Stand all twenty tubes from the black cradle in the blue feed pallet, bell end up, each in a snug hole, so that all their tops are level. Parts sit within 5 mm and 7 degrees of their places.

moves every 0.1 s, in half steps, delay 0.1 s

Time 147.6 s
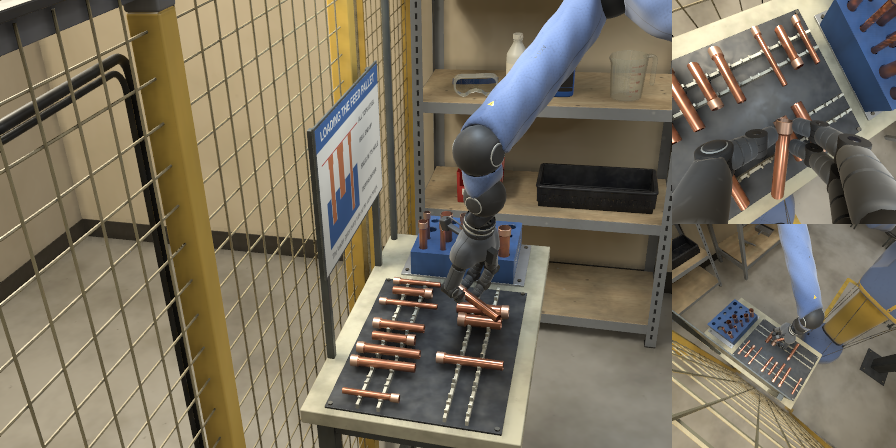C527 R552712591490595529582491557014t500481676i515519678m485516677e623572626

R526468541474580545500e657526560
R525472539471578543500e656532550
R526472541467578541500e658536540
R526472541461578541500e667542532
R529476541457578539500e666544522
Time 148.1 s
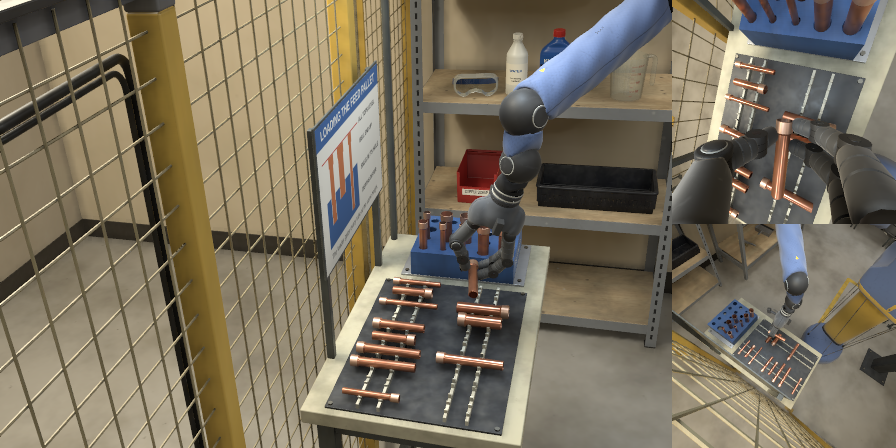C527 R558705603470594518593533483014t500481676i515519678m485516677e662578640

R528476545451580539500e667544511
R528476545446582538500e666546501
R527476548437584538500e665544491
R529474550430584536500
R530476551423582532500
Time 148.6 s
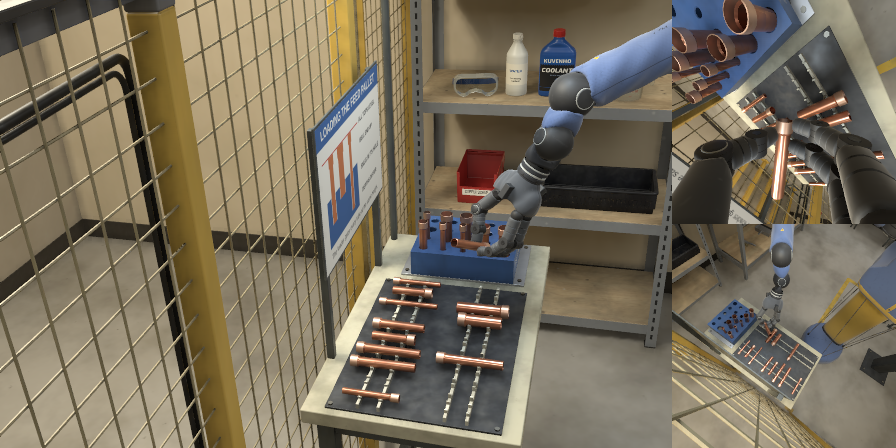C527 R564698615448585505539528412014t500481676i515519678m485516677e703588642

R530480551418580529500
R526480552415576526500
R526482552411572524500
R524484551406566521500
R524484551402562517500i500483494m500487495e555510480
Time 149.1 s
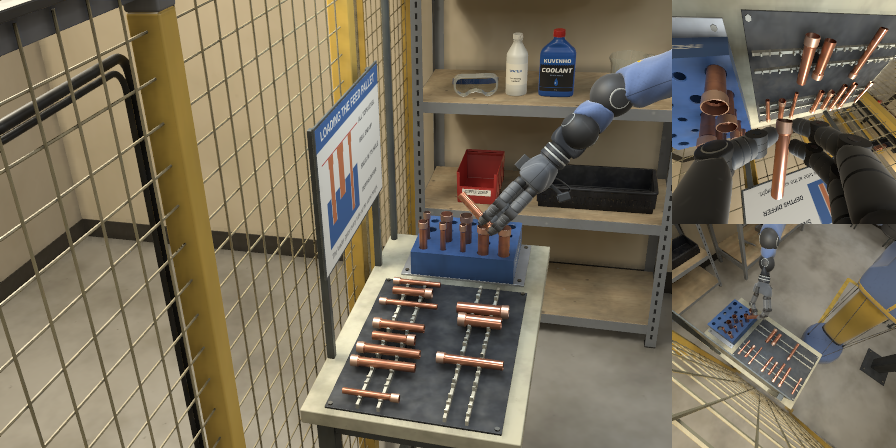C527 R571693629428569489471456415014t500481676i515519678m485516677e734596636

R522486548403556512500e538506485
R519486545403550510500
R519490542406540507500
R515492540409534504500
R512496537413530503500
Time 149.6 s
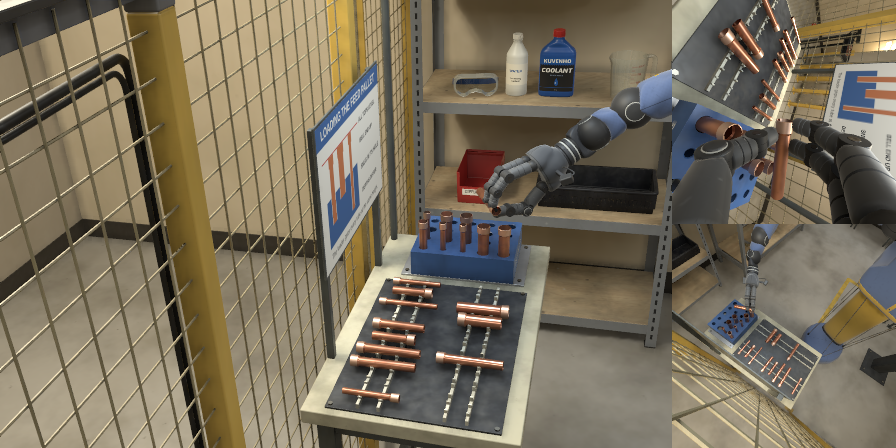C527 R576689642415546474453412497014t500481676i515519678m485516677e744598631

R510496534415524502500
R510498532416518500500
R506500530419514498500
R501502528422510498500e458534514
R500504527425508498500
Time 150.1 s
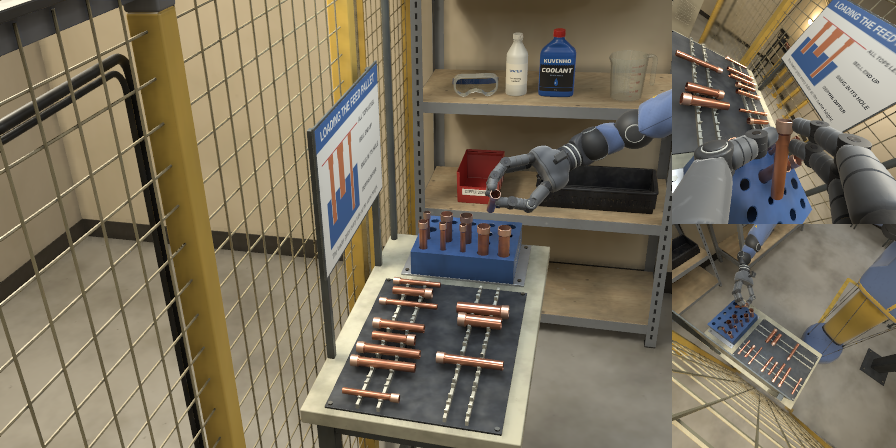C527 R579689652410524463457439566014t500481676i515519678m485516677e741604632

R497506524428504498500
R495510521435500500500
R489514518441498500500
R490516512452496501500
R490516504469496501500e469576493
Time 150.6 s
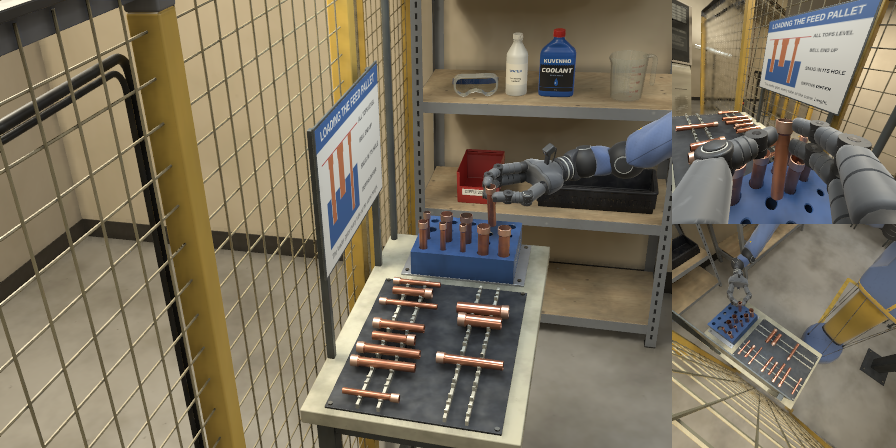C527 R577691659410502456456489589014t500481676i515519678m485516677e731616634

R492516500482498501500e488570487
R493516498486500499500e498568483
R496514498487500501500e497566481
R497518500e494556484
R499522499e494544487
